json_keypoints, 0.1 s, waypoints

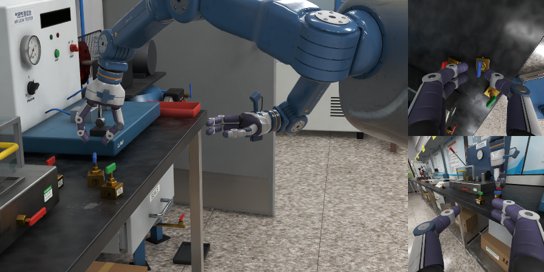R 622 76 119, 0 100 0, 100 0 0, 57, tips 0 -38 146, 12 37 146, -12 37 146. L 748 357 122, 21 19 -96, -43 -86 -27, 29, tips 0 24 145, 12 -22 147, -12 -22 147. Camera -739 1009 561, 81 -53 -27, -55 -84 -2
{"right": {"points": [622.5, -43.8, 118.4, 583.3, 76.0, 118.4, 660.5, 76.3, 118.7], "thumb": [0.0, -37.7, 145.6], "index": [11.5, 36.6, 146.5], "middle": [-11.5, 36.6, 146.5]}, "left": {"points": [722.3, 333.9, 236.6, 737.3, 336.0, 115.1, 758.2, 378.1, 128.2], "thumb": [0.0, 23.5, 145.2], "index": [11.5, -22.3, 146.6], "middle": [-11.5, -22.3, 146.6]}}

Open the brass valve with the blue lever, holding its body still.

{"right": {"points": [621.7, -43.8, 120.2, 582.4, 76.0, 120.1, 659.8, 76.4, 120.5], "thumb": [0.0, -38.0, 145.6], "index": [11.5, 37.0, 146.5], "middle": [-11.5, 37.0, 146.5]}, "left": {"points": [724.1, 334.0, 238.1, 738.7, 336.0, 116.5, 759.8, 378.3, 129.7], "thumb": [0.0, 23.8, 145.3], "index": [11.5, -22.7, 146.7], "middle": [-11.5, -22.7, 146.7]}}
